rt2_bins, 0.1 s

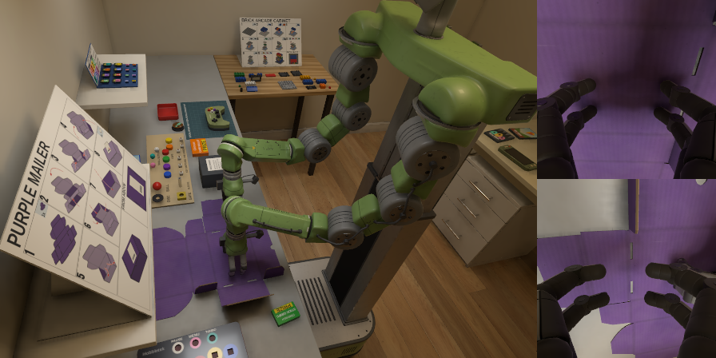R 442 -106 859, -1 16 -99, -5 99 16, 40, tips 18 -28 130, 18 28 131, -18 28 131, -18 -28 131. L 466 58 796, 1 -1 -100, -4 100 -1, 73, tips 19 46 145, 18 -43 145, -18 -45 146, -18 44 145. Base. Camera 607 676 1767, -25 -69 -68, -96 24 11

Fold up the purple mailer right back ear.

0 145 124 123 128 128 128 174 128 128 128 128 128 128 128 128 128 128 128 128 128 128 128 128 128 128 105 128 127 129 128 128 128 128 128 128 128 127 129 128 128 128
